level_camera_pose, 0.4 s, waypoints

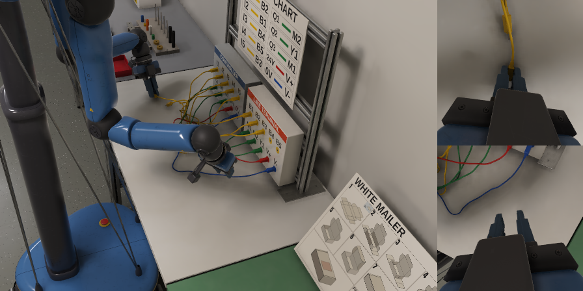R 69 1025 1098, 27 87 42, 84 0 -55, 26. L -200 1159 1671, 29 86 -41, -81 0 -58, 11. Base. Camera 1182, 3 65 76, 100 -5 0
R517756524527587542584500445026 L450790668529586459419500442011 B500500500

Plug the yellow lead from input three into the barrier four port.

R509758547522588543589500455026 L462790678521584450408500461000
